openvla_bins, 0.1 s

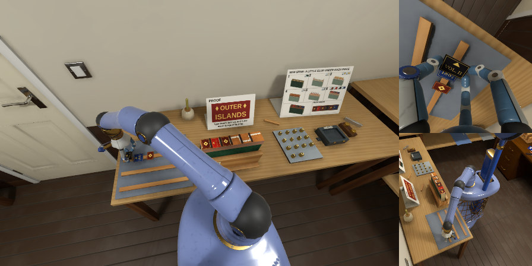R -380 99 842, 0 59 81, -17 -79 58, 39, tips 0 -55 147, 12 8 147, -12 8 147. Base. Head -10 54. Camera 1596, 0 -59 -81

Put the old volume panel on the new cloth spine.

137 125 124 128 128 128 44 128 128 128 128 128 128 128 128 128 128 128 128 128 128
